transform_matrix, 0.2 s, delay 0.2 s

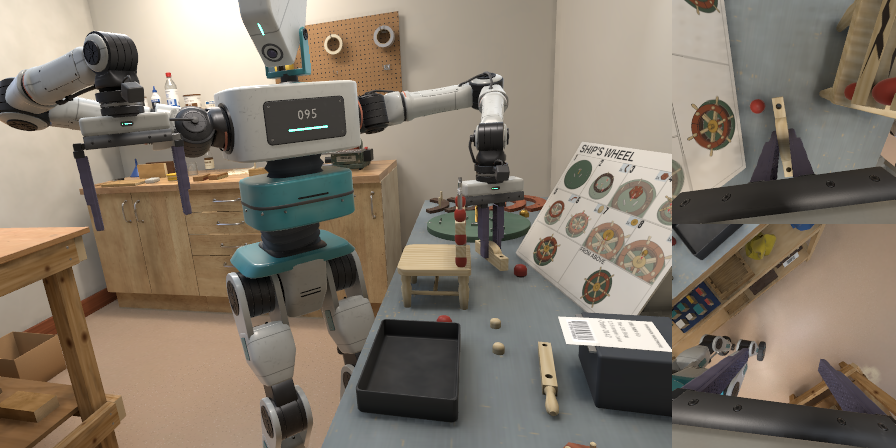R 284 -389 246, 0 0 -100, 0 -100 0, 128. L 407 305 44, -1 0 -100, -41 -91 0, 17. Base. Camera 1086 -444 392, -86 45 -25, 48 87 -9
right matrix: 1.000 0.001 0.001 0.284 0.001 -1.000 -0.001 -0.389 0.001 0.001 -1.000 0.246; gripper: 0.128
left matrix: 0.911 -0.413 -0.008 0.407 -0.413 -0.911 0.002 0.305 -0.008 0.001 -1.000 0.044; gripper: 0.017
base: 0.000 0.000 0.000

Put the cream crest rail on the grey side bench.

right matrix: 1.000 0.001 0.001 0.284 0.001 -1.000 0.000 -0.389 0.001 0.000 -1.000 0.246
left matrix: 0.912 -0.411 -0.001 0.407 -0.411 -0.912 0.001 0.305 -0.001 0.000 -1.000 0.018; gripper: 0.039
